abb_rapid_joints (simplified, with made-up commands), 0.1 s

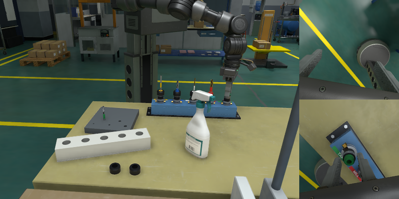R joints 89 -7 -121 50 -65 19 -55, 620 -50 116, 0 0 -100, 43 -90 0, 34. L joints -6 132 7 113 -70 38 125, 375 510 441, 0 0 -100, 0 -100 0, 110. Torso joints 751. Base. Camera 1182 -933 503, -73 56 -39, 61 79 0
T_ROB_R: MoveAbsJ [89.2,-6.5,-121.4,49.8,-64.7,19.0,-54.5], v10, fine, tool0;
T_ROB_R: g_MoveTo 34.3;
T_ROB_L: MoveAbsJ [-6.1,132.3,7.2,113.3,-69.6,37.6,125.5], v10, fine, tool0;
T_ROB_L: g_MoveTo 110.0;
Set_torso [751.2];
Set_base [0.0,0.0,0.0];

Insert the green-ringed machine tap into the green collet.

T_ROB_R: MoveAbsJ [90.3,-5.9,-120.6,51.4,-65.4,18.9,-54.0], v80, fine, tool0;
T_ROB_L: MoveAbsJ [-6.0,132.2,7.2,113.4,-69.6,37.6,125.5], v10, fine, tool0;
Set_base [-0.3,0.0,0.0];
